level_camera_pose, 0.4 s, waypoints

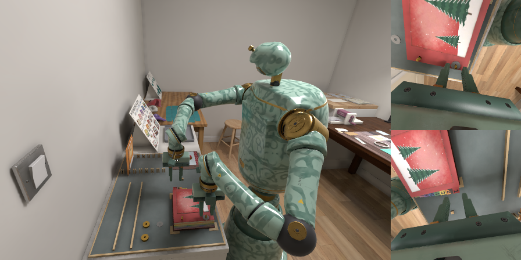R -59 560 698, 0 100 -2, -99 -1 -13, 30. L 70 582 535, 0 100 -1, 99 0 13, 29. Base. Camera 1462, 2 42 91, 100 -5 0
R485640424500600498401499487030 L518645384500600499599500513029 B500500500

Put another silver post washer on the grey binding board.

L518650384500600499599500513029
